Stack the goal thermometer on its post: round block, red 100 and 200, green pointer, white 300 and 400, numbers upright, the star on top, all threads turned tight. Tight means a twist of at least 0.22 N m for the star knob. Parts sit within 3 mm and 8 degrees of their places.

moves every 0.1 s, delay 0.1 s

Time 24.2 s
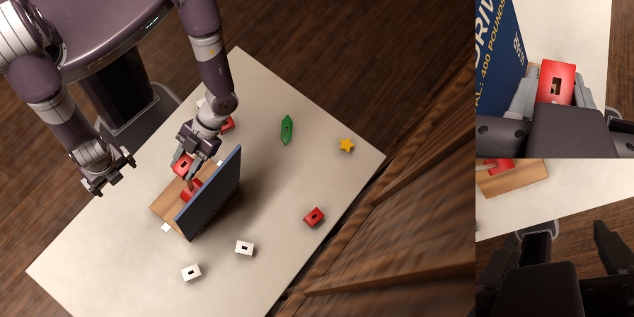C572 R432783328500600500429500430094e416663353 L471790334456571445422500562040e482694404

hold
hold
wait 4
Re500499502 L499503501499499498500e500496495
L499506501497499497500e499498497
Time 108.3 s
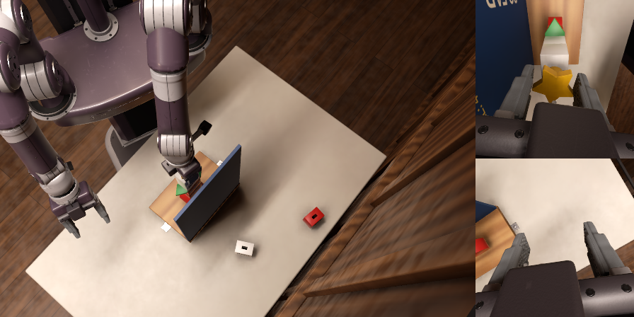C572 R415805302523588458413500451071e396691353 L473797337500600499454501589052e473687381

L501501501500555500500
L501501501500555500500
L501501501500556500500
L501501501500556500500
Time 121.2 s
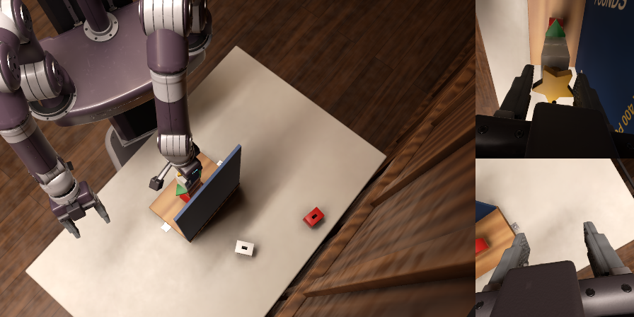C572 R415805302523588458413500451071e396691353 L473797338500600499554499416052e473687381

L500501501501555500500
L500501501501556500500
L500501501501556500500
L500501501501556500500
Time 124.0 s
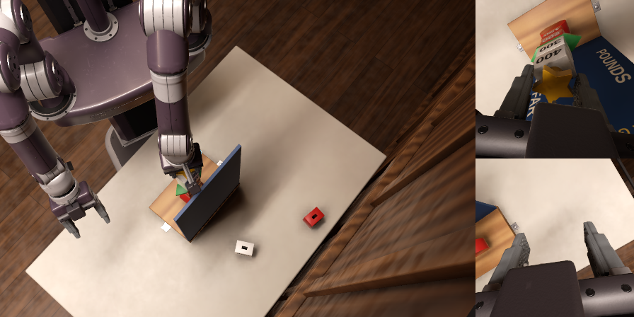C572 R415805302523588458413500451071e396691353 L473798338500600499597500524052e473687380

hold
hold
hold
L501501500500496500500
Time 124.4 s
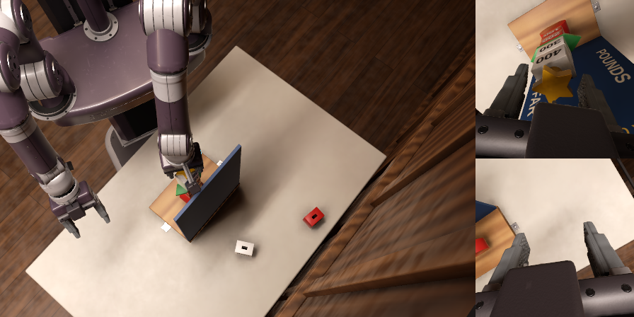C572 R415805302523588458413500451071e396691353 L473797338500600499597500524065e473686381

L500501500500478500500
L500501500500458499500
L500501501500447499500
L500501501500445500500
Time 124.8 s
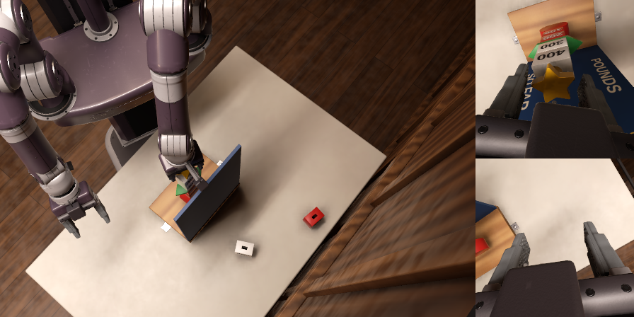C572 R415805302523588458413500451071e396691353 L473797338501600500580500560065e473687380

L500501501500444500500
L500501500500445500500
L500501500499445500500
L500501500499445499500
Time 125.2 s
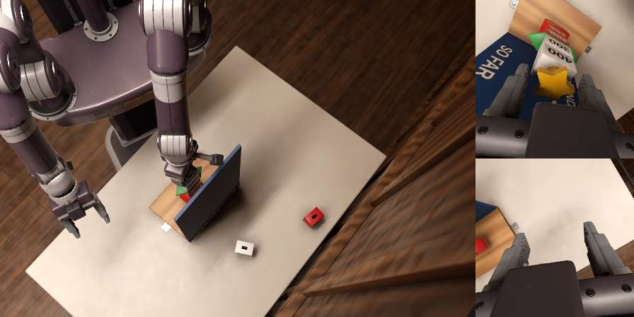C572 R415805302523588458413500451071e396691353 L473797338500600500513500599065e473687380

L500501501500444499500
L500501501500445500500
L500501501500445500500
L500501500500445500500
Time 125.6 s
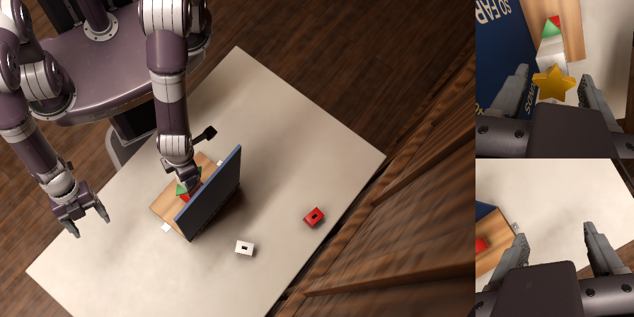C572 R415805302523588458413500451071e396691353 L473797338500600499438501578065e473687380

L500501500500445500500
L501501500499444500500
L500501501499444500500
L500501501500445500500
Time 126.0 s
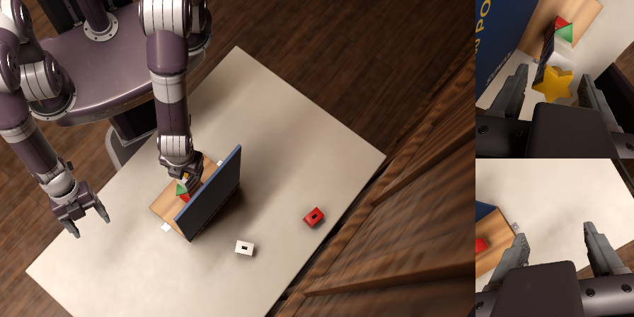C572 R415805302523588458413500451071e396691353 L473798337500600499400500510065e473687380

L500501501500445500500
L500500500500445500500
L500500500500445500500
L500501500500445500500
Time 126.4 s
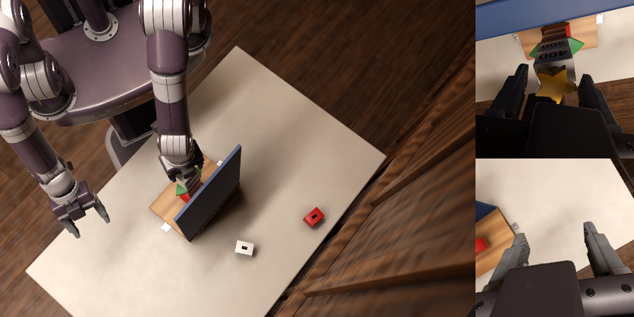C572 R415805302523588458413500451071e396691353 L473797338500600500423500436065e473687380

L500501501499444499500
L500501501499448499500
L500501501500467500500
L500501501500487501500
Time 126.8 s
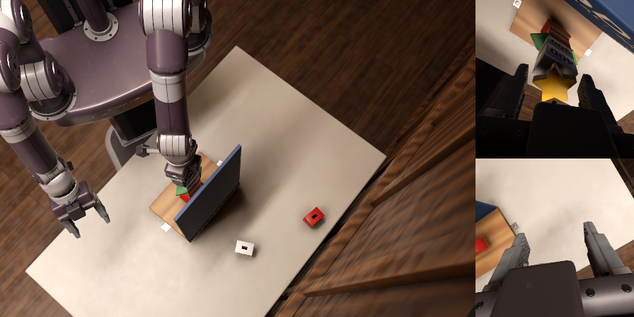C572 R415805302523588458413500451071e396691353 L473797338501600499488500401065e473687380

L500501500
L500501500500500500493
hold
L500501501500500500493
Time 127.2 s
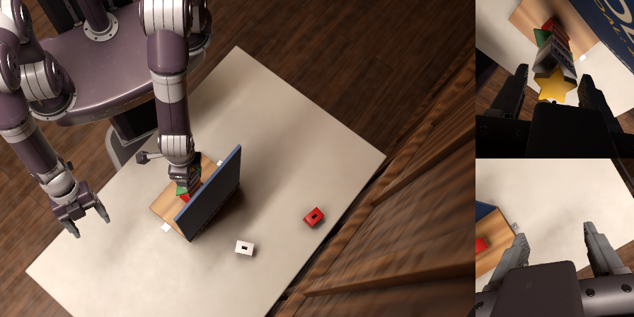C572 R415805302523588458413500451071e396691353 L473797338500600500493500400058e473687380

hold
L500501501500500500493
hold
L500501501500504500493
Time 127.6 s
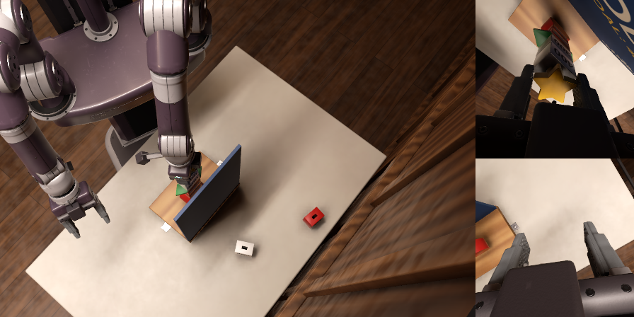C572 R415805302523588458413500451071e396691353 L473797337500600500493500400052e473687380

L500501501500522500500
L500501501500542500500
L500501501500552500500
L500501501500554500500
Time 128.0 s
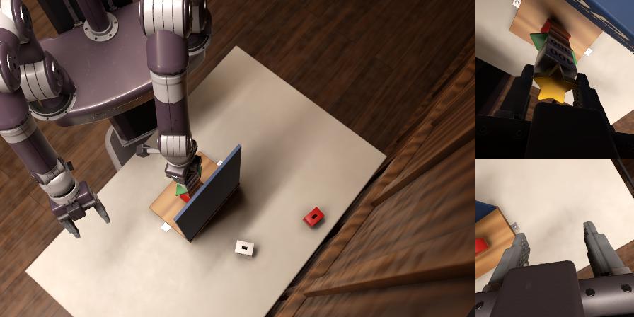C572 R415805302523588458413500451071e396691353 L473798337500600500454500411052e473687380

L500501501500554500500
L500501501500554500500
L500501501501554500500
L500501501501554500500
